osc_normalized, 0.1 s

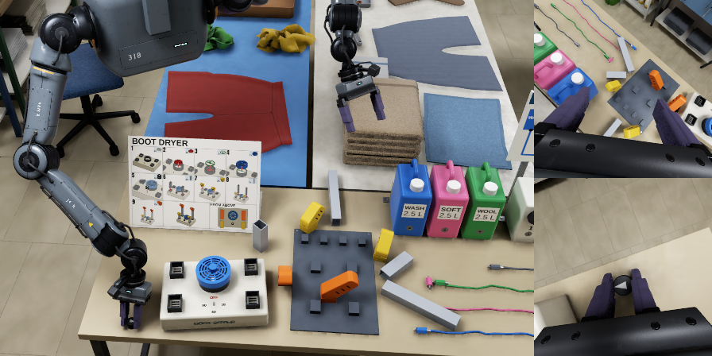R 517 -300 871, 36 -29 -89, -63 -77 0, 27. L 471 451 1295, 61 5 -79, 9 -100 0, 94. Base. Camera 1569 -390 2383, -65 32 -69, 44 90 0

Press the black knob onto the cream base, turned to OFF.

[-0.001, 0.006, 0.087, 0.001, 0.000, 0.013, 1.00, 0.000, 0.000, 0.000, 0.000, 0.000, 0.000, -1.00, 0.000, 0.000, 0.000]
